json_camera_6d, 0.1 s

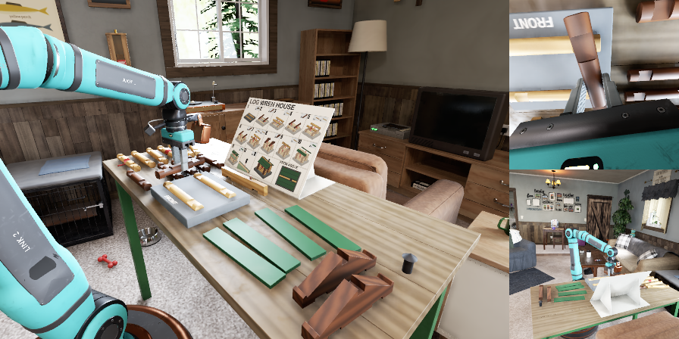R -242 -13 903, 2 93 36, -77 -22 60, 28. Camera 405, -2 -93 -37
{"arm": {"position": [-0.242, -0.013, 0.903], "rotation": [-0.642, 0.289, -0.710, -0.766, -0.223, 0.603], "gripper": 0.028}}

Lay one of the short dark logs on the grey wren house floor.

{"arm": {"position": [-0.229, -0.002, 0.896], "rotation": [-0.739, 0.263, -0.620, -0.673, -0.258, 0.693], "gripper": 0.025}}
